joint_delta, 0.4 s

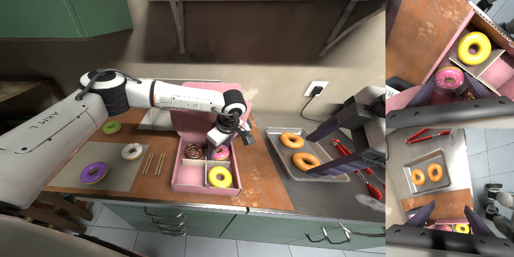R joints 121 57 -101 120 -79 86 -20, 432 -225 209, 25 5 -97, -96 16 -24, 93. L joints 94 11 -100 84 -95 80 -50, 506 10 46, 16 3 -99, -82 56 -11, 88. Torso joints 376. Base. Head 16 42. Camera 150 23 482, 72 20 -67, 27 -96 0

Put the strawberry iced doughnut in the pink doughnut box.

L494498494500491494509497 B500500500 E500500
